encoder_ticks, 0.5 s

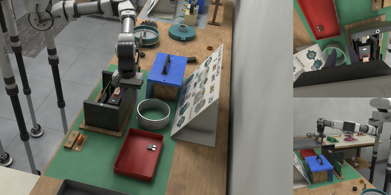R joints -35 101 92 99 84 85 14, 763 -132 173, 9 1 -100, -97 -21 -9, 36. Torso joints 641. Base. Camera 1191 -964 967, -30 71 -64, 90 44 7
1652,3195,3090,3170,3008,3014,2208,36,641,0,0,2048

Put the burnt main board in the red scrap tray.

1458,3210,3044,3453,2954,3015,2117,36,641,0,0,2048
